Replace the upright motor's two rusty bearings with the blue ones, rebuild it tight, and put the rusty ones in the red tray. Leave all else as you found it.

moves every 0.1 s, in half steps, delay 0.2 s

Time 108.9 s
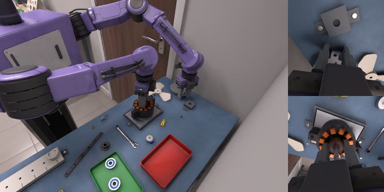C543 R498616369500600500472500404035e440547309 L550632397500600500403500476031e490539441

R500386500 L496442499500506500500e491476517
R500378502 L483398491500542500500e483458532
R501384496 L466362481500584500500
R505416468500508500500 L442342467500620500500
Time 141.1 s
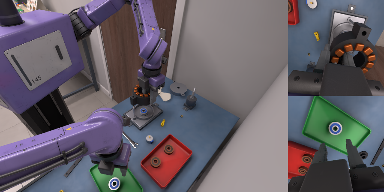C543 R476620296500600500402500520045e403550259 L504605362499600500431499572028e483520438

hold
hold
hold
hold
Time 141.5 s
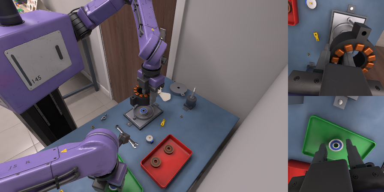C543 R474628291500600500404500528045e399554256 L503605362499600500431499572028e483520438

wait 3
R498498502
L498492502
R498498502
hold
L498490502
hold
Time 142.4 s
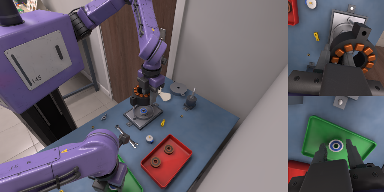C543 R474628291500600500404500528045e399554256 L503605362499600500431499572028e483520438

hold
L498490502
L498496502
L498500502
L498504502502500500500
L498506502
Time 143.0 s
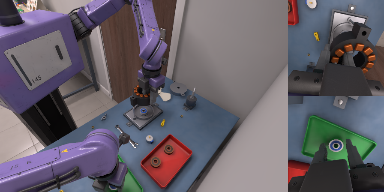C543 R474628291500600500404500528045e399554256 L504606363499600500431499572028e483520438

L498506502
L496508501502500502500
L496508501
L496508501e508512501
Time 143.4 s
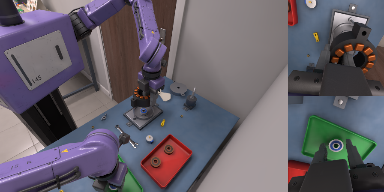C543 R474628291500600500404500528045e399554256 L504608363500600500431500572028e483521438

L498508502e508512501
L498506502e506512501
L498506502e504508499
L496504501e503504496
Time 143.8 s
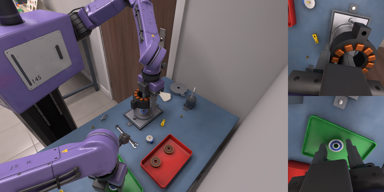C543 R474628291500600500404500528045e399554256 L504611363500600500431500572028e484523438

L498490500
hold
hold
hold
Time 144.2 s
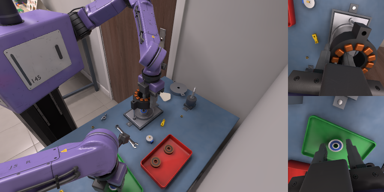C543 R474628291500600500404500528045e399554256 L504611363500600501431499572028e485523437

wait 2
R501506504 L494492501
R503514508 L492494499
R503522508 L494494497502502502500
R501524506 L498494498502504502500
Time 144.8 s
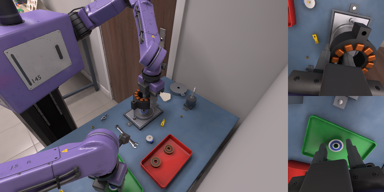C543 R474628291500600500404500528045e399554256 L504611362500600500431500572028e485523437

R499518504 L502492500
L502492502
L501490506502500500500
L501490508502498500500
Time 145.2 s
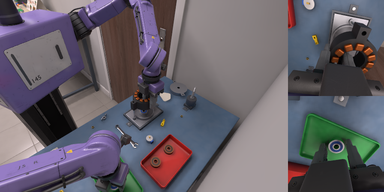C543 R474632292500600500404500528045e401555257 L504612362499600500432500573028e485524437

L497490508
L495492507502496500500
L493492505
L492492503
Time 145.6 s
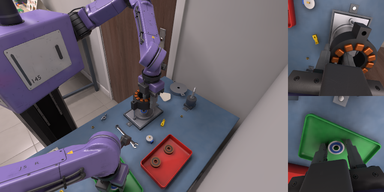C543 R474632292500600500404500528045e401556257 L504612362500600500431500573028e485524438

L492492499
L495492495502502502500
L497492495
L501490496502504502500
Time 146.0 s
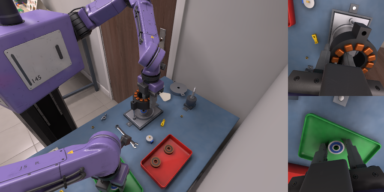C543 R474632292500600500404500528045e401556257 L504612363501600500431501572028e485523438

L500490500
L499490504502500502500
hold
hold
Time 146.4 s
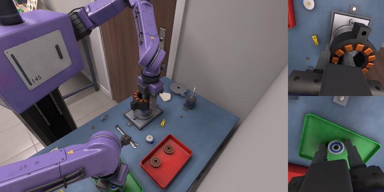C543 R474632292500600500404500528045e401556257 L504612362500600499431500573028e485523437

hold
hold
R498500500500500500460
R498500500500500500460
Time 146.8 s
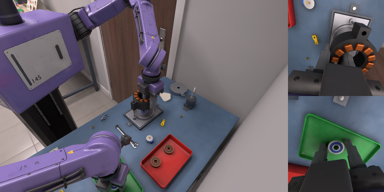C543 R474632292500600500404500528045e401556257 L504612362500600499431501573028e485524438

R498498500500500500463
hold
R498492500 L498496502
R498462500 L496520501
R497424504 L496546501
